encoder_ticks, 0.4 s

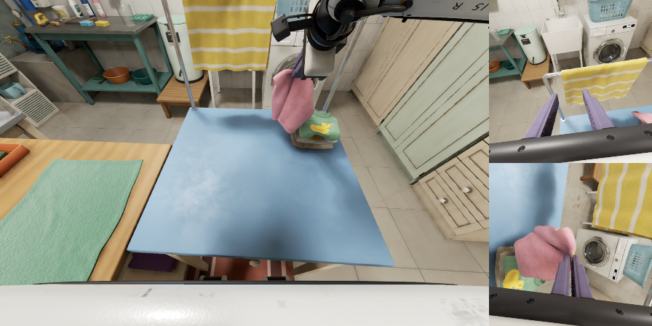R joints 118 34 -104 101 -111 72 -16, 622 -145 1029, 72 -3 -70, 70 -2 72, 5. L joints 132 31 -103 83 -97 68 53, 657 153 1207, 81 -4 -58, -5 -100 0, 50. Torso joints 267. Base. Head 0 52. Camera 145 0 1228, 61 0 -79, 0 -100 0
3385,2438,870,3202,783,2868,1867,5,3551,2396,880,2991,939,2823,2648,50,267,0,0,2048,2049,2641

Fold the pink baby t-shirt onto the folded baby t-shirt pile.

3373,2494,868,3170,784,2832,1786,7,3551,2396,879,2991,939,2823,2648,50,267,0,0,2048,2049,2640
